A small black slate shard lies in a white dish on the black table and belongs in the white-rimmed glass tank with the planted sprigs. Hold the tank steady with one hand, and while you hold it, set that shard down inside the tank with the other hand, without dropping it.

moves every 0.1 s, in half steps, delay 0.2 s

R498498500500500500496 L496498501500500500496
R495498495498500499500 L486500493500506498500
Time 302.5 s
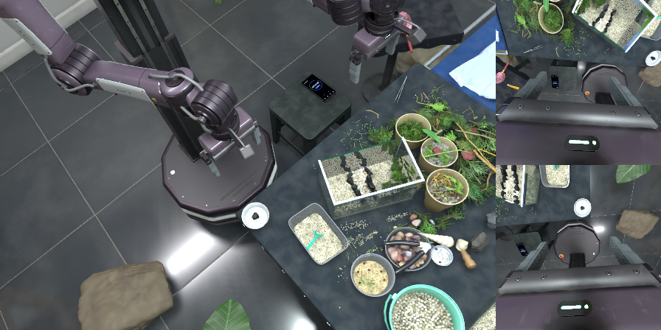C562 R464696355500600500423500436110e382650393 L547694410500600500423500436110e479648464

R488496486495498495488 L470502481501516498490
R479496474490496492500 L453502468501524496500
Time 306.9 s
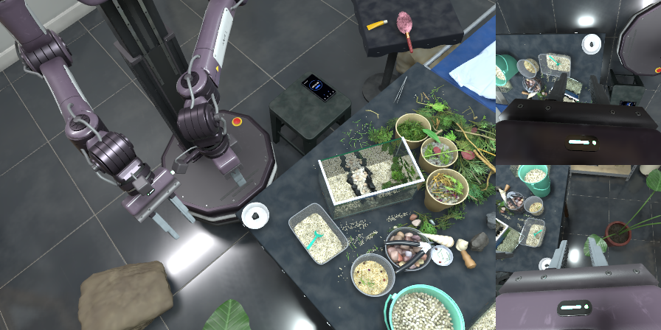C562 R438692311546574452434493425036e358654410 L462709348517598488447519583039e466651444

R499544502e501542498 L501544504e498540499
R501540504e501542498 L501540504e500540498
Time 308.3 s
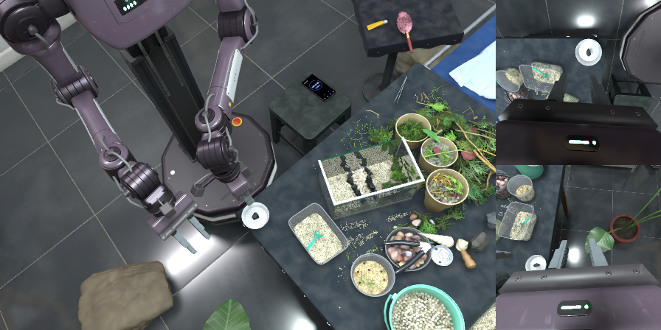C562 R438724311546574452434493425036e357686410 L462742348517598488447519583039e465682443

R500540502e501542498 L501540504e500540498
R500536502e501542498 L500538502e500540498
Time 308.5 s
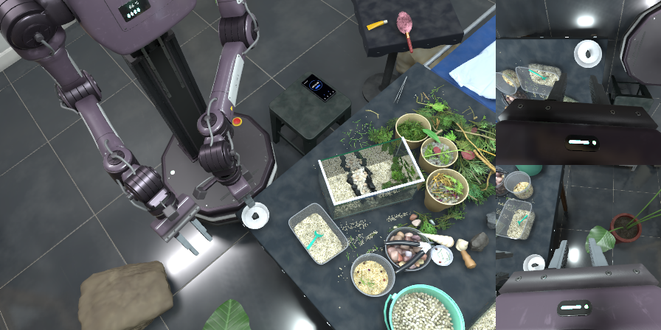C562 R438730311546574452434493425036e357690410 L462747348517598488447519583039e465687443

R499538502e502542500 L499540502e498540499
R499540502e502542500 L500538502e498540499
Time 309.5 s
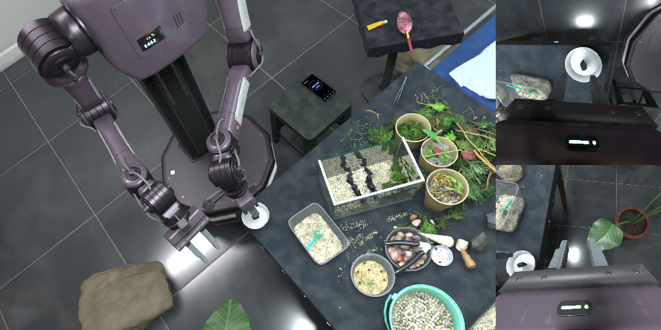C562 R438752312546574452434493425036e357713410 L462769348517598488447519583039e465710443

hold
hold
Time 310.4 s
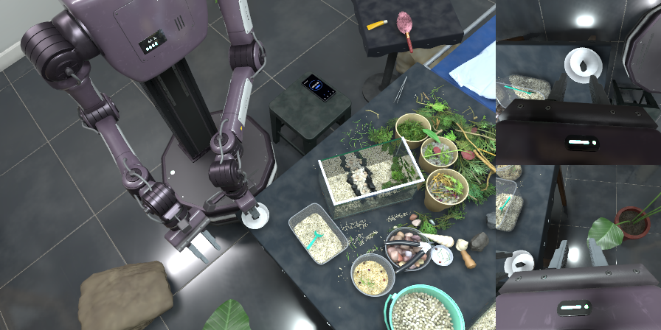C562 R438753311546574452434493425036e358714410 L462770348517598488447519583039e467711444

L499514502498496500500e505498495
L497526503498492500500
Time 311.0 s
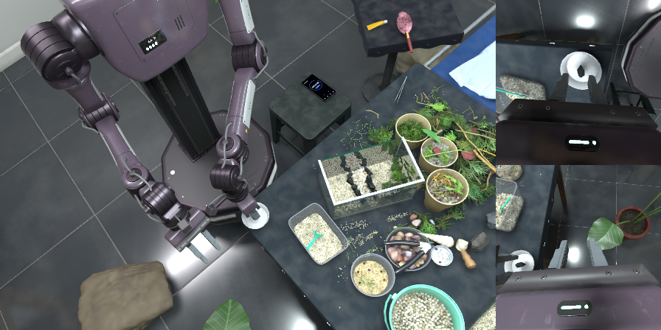C562 R438753311546574452434493425036e358714410 L462776348517598489442519579034e468711443

L500524502
L500518502
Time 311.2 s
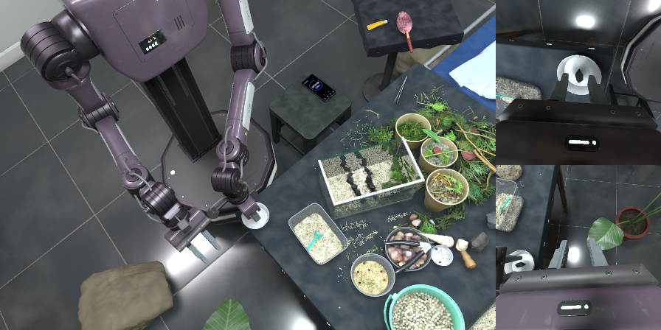C562 R438753311546574452434493425036e358714410 L461780348518598489441520578034e468710442

L500510502
hold
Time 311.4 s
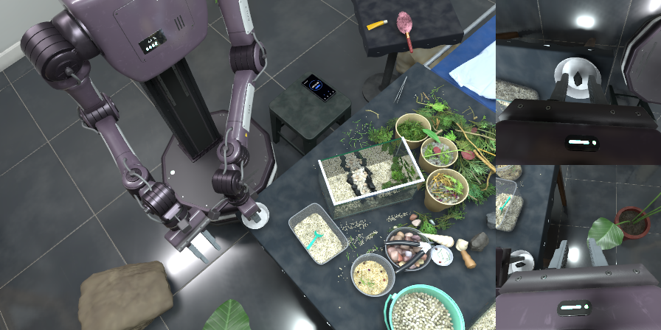C562 R438753311546574452434493425036e358714410 L461783348518598488441520578034e467710442

hold
L500498502498500500466
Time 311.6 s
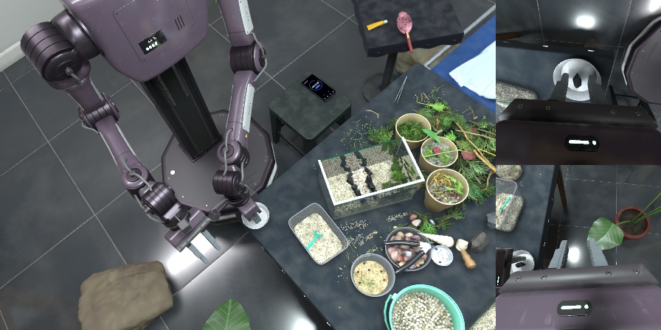C562 R438753311546574452434493425036e358714410 L461784348518598488441520578034e467710441

hold
hold
hold
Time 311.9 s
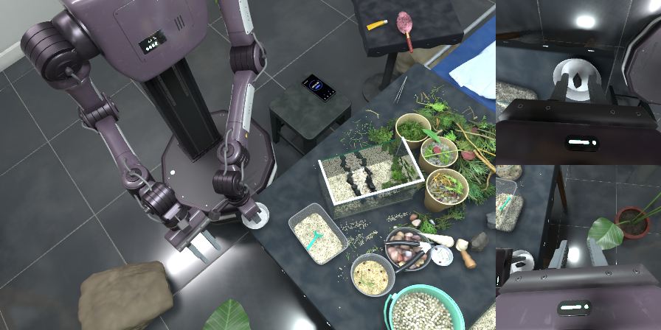C562 R438753311546574452434493425036e358714410 L461784348518598488441520578034e467710442

hold
hold
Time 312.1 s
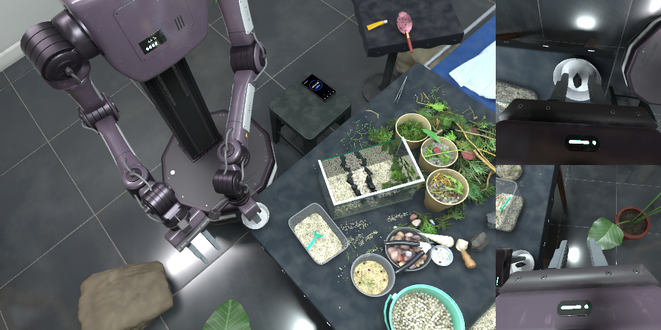C562 R438753311546574452434493425036e358714410 L461784348517598488441520578034e467710442

hold
hold
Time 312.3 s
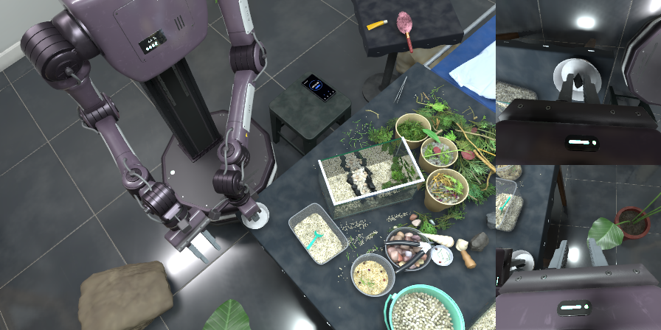C562 R438753311546574452434493425036e358714410 L461784348517598488441520578017e467710442

hold
hold
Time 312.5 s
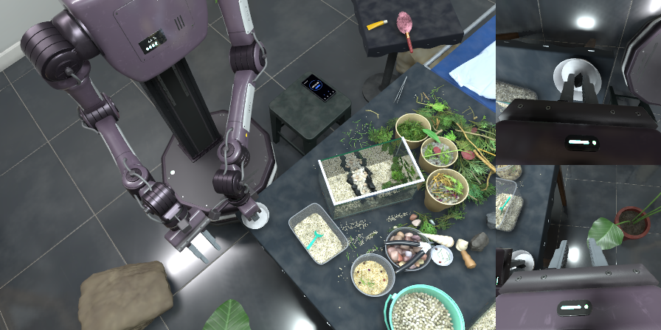C562 R438753311546574452434493425036e358714410 L461784348517598488441520578013e467710442

hold
Le514494490
Le525490484
Le524490482
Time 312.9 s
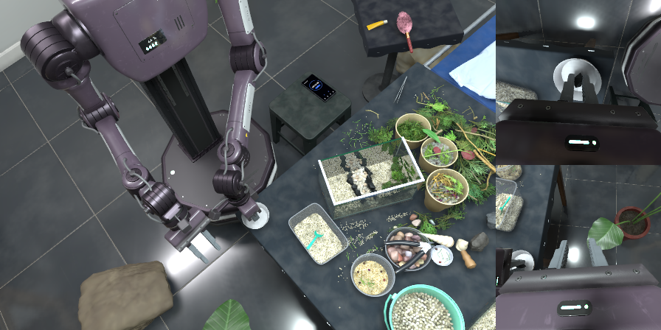C562 R438753311546574452434493425036e358714410 L461784348517598488441520578013e467710442

Le522488480
Le521484476
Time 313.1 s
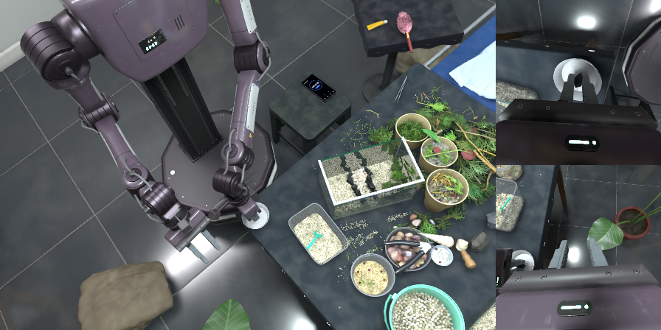C562 R438753311546574452434493425036e358714410 L461784348518598488441521578013e471709440

Le520482474
Le519480470
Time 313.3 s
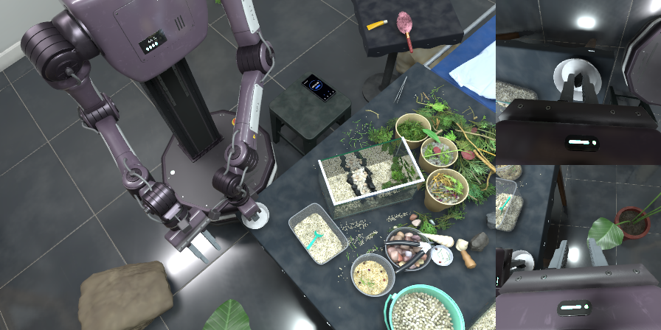C562 R438753311546574452434493425036e358714410 L461784348518598488441521578013e473708439

Le519478469
Le518474465
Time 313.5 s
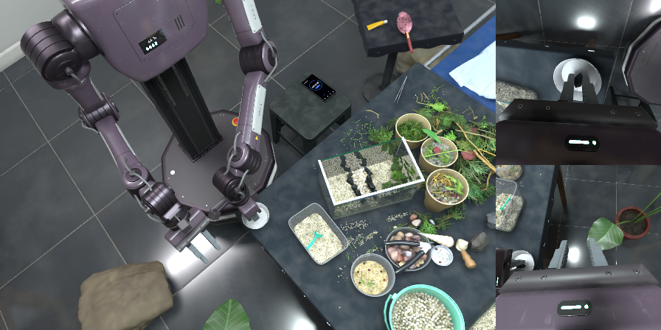C562 R438753311546574452434493425036e358714410 L461784348518598487441521578013e476706436

Le518470463
Le523460453
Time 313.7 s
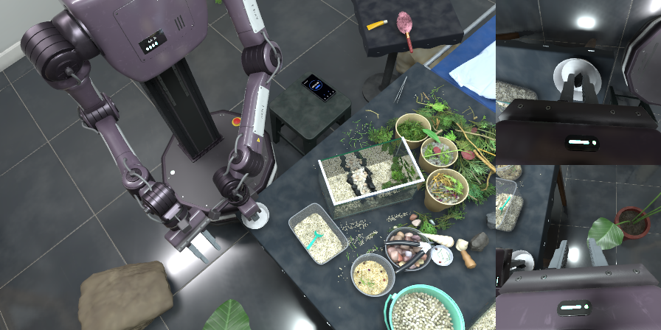C562 R438753311546574452434493425036e358714410 L462784348518598488441521578013e478704433

Le518462456
Le513464460
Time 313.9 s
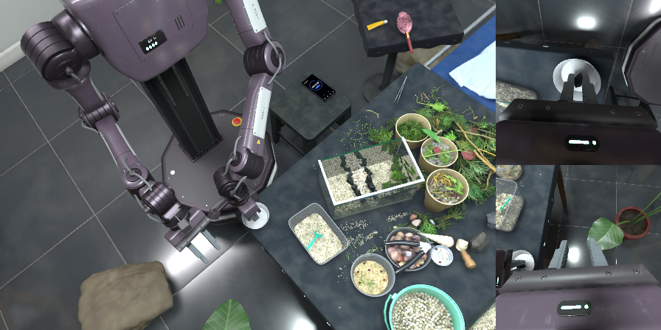C562 R438753312546574452434493425036e358714410 L461784348518598487441521578013e480701430

Le511462462
Le507462463
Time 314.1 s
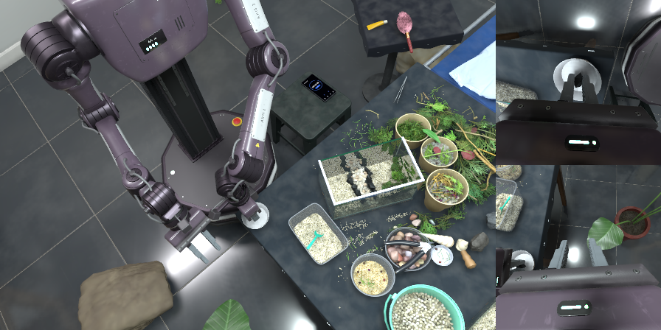C562 R438753311546574452434493425036e358714410 L461784348518598488441521578013e483697426

Le505460464
Le502460465
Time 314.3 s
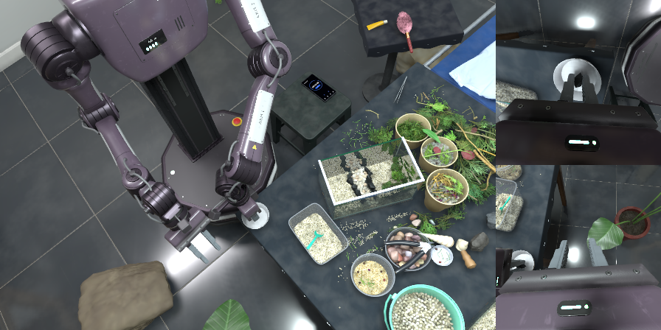C562 R438753311546574452434493425036e358714410 L461784348517598488441521578013e484693422

Le498460466
Le496460466
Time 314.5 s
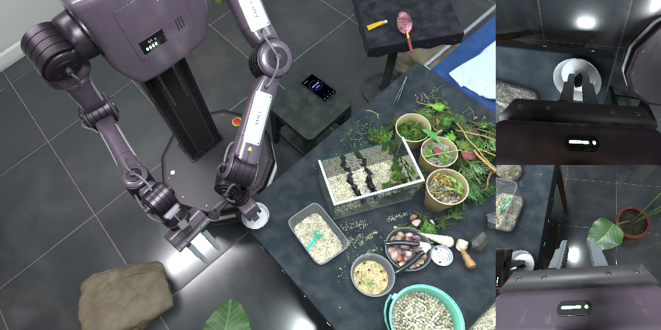C562 R438753311546574452434493425036e358714410 L461784348517598488441520578013e485689418

Le492460467
Le490460469
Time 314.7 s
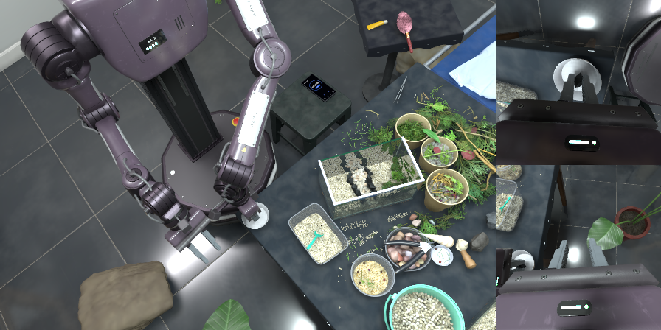C562 R438753311546574452434493425036e358714410 L461784348517598488441520578013e486684415

L500488502e496464476
L500468502e509470487
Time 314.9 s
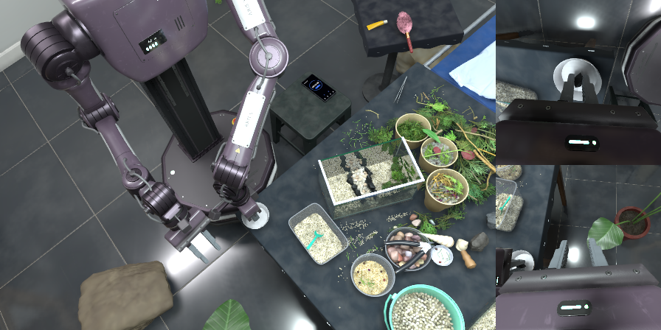C562 R438753311546574452434493425036e358714410 L461784348517598488441520578013e485680411

L505444503500496502500
L514428507501490504500
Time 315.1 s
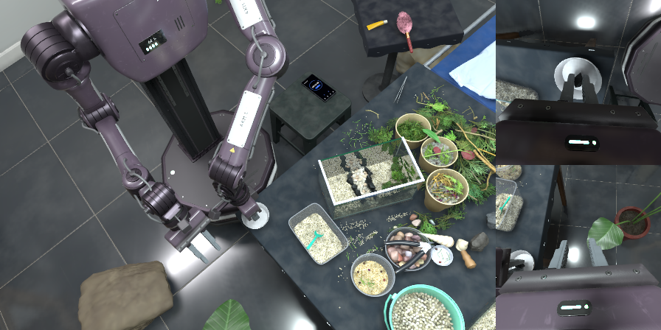C562 R438753311546574452434493425036e358714410 L461782348518598488441520578013e485676409

R510496508500496500500 L527426510501484506500e547462505
R530494513500492498500 L543436514502474508500e550462512
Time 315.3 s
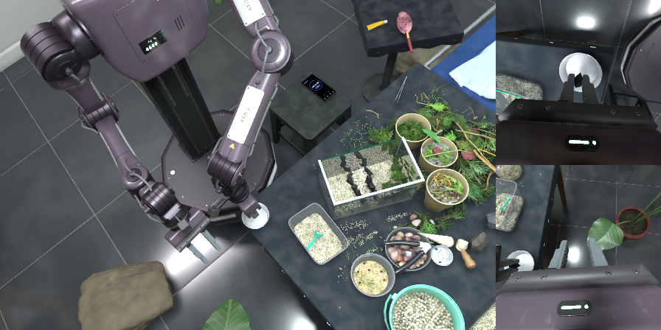C562 R438753311546574452434493425036e358714410 L462775348517598488439520577013e488672409

R554490520500484498500 L554446518502468510500
R579486526501478498500 L558456519503466512500
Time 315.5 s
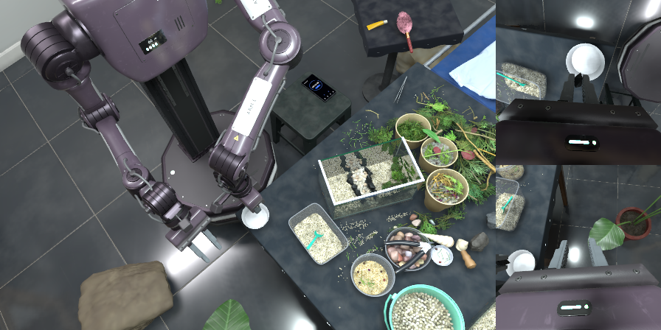C562 R439752312548574453435493424036e358714410 L466767349515598490433518572013e494668409

R593484533501474496500 L558464519503466512500
R598484538501472496500 L558464517503466512500
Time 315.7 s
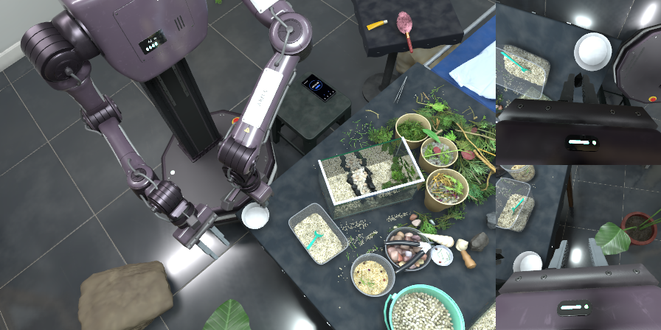C562 R444752314550574455439493421036e360715408 L470763351513599492426516565013e500665412

R598484538501470496500 L554464518501466512500
R598482538501470496500 L556464517501466512500e540474529
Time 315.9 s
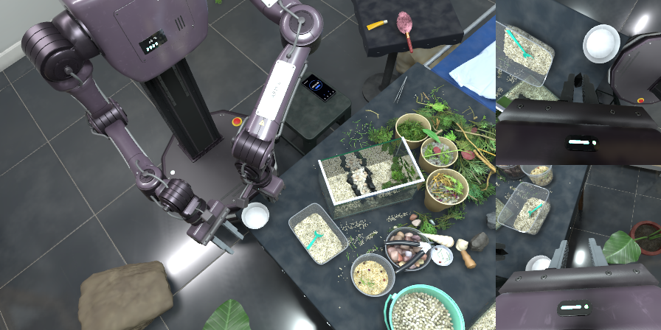C562 R457750318557573462449495414036e364716405 L479758353509599495415510552013e505663415

R598482538501470496500 L556462517503466512500e535466524
R598484538503470495500 L556462517503466512500e531476527
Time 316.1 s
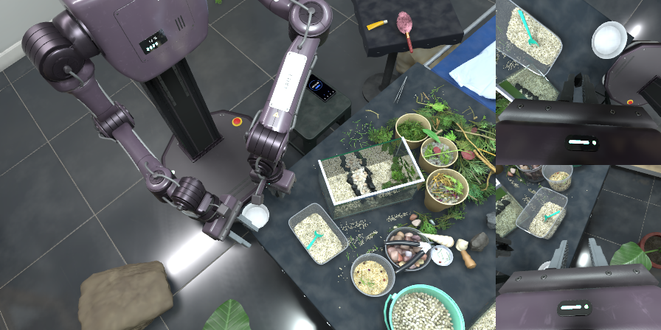C562 R468748322562572469459496409036e369716402 L485754355505600496409506540013e510662419

R598488538503470497500 L556464519503466512500e530480528
R596490538501470498500 L560466518503466512500e528474528
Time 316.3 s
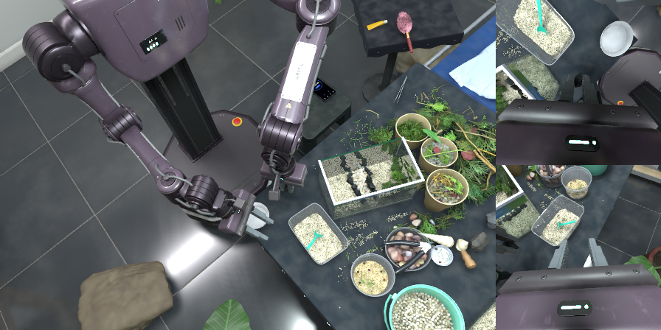C562 R479747326566572477470497405036e376717399 L491750356501600497404501528013e514658422

R596492538501470496500 L570470518500466510500e528466528
R596492538501470496500 L582478523500468510500e528458528
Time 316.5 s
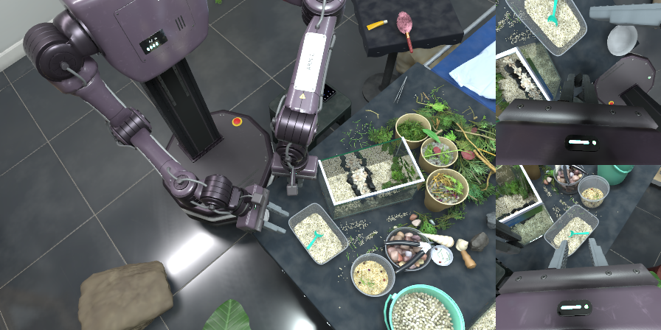C562 R490746330569571486481498402036e383716395 L497746358496600498401497515013e518656426

R596494538501472496500e560474444 L589486525502472510500e521464528
R594496537503472495500e561466440 L595494526502474510500e516486523
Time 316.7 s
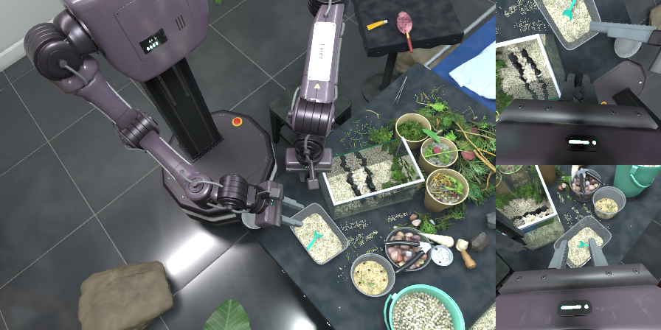C562 R501745335571570494493499400036e390714391 L506743360493600498400493502013e521652430

R586498532503472495500 L593500525502478508500e510502516
R576498531501476496500 L581504521501482504500e504506509
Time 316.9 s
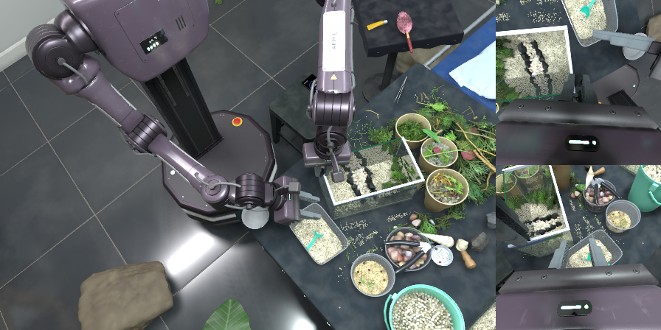C562 R512745339572569502504499400036e397711386 L516742363489599498401489492013e524648434

R560498524501480496500 L564502519500486502500e501504504
R541498517501486498500 L545500514500490502500e496502499
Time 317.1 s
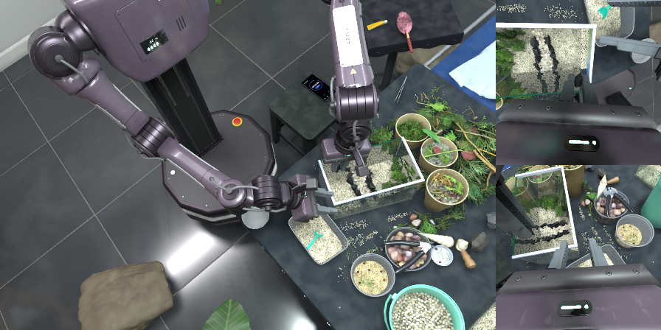C562 R522745342573568510514500401036e404707380 L527743366486599497402486483013e526648436

R521498511500492498500 L525500508
R505498505 L507500504500498500500
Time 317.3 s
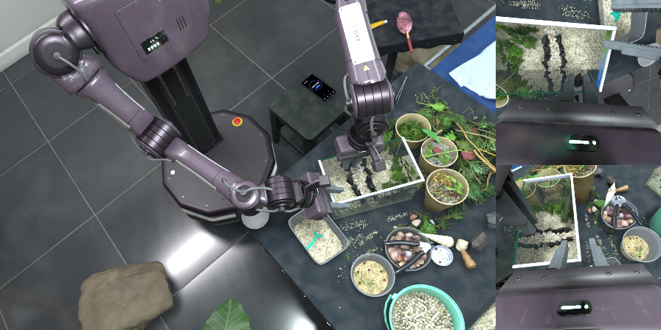C562 R527745344572567515520500402036e410703377 L532743367486599497403485480013e526648438

hold
L496496501
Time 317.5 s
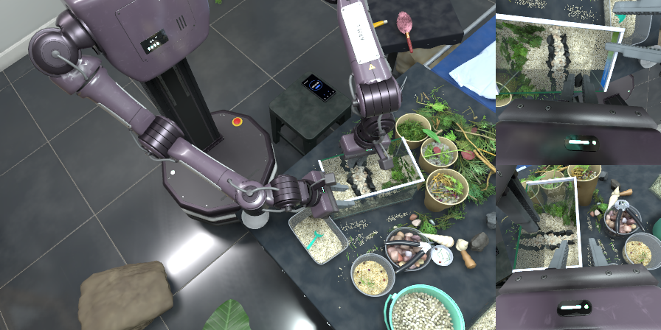C562 R530745346572567517523500403036e413700376 L536743368485599496404484477013e526648438

hold
L498498500
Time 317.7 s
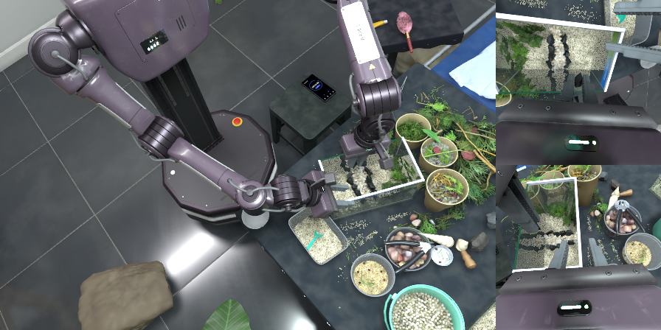C562 R530745346572567517523500403036e413700376 L536743368485599496404484477013e526648438

hold
R495498497
hold
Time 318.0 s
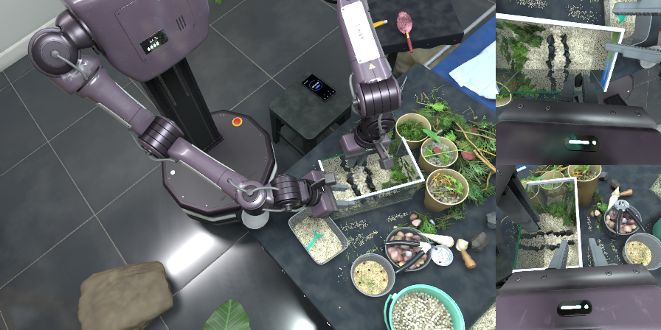C562 R530745346572567517523500403036e413700376 L536743368485599496404484477013e526648438

R496498499
R496498501
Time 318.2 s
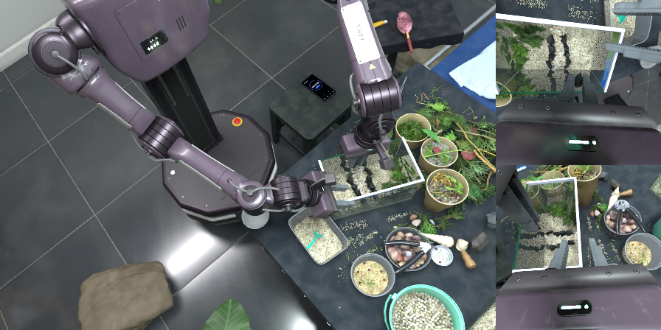C562 R530745346572567517523500403036e413700375 L536743368485599496404484477013e526648438

hold
R498500500
R505516503
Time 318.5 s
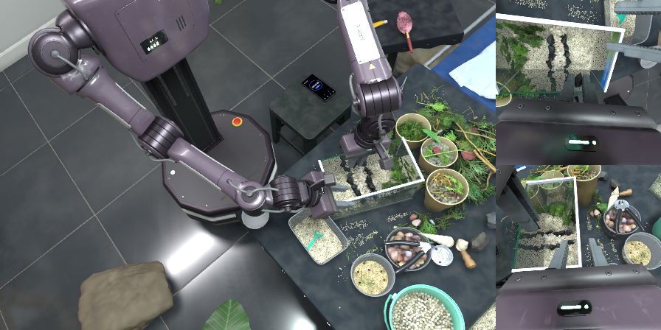C562 R530745345572567517523500403036e413700375 L536743368485599496404484477013e526648438

R512530505
R516536504
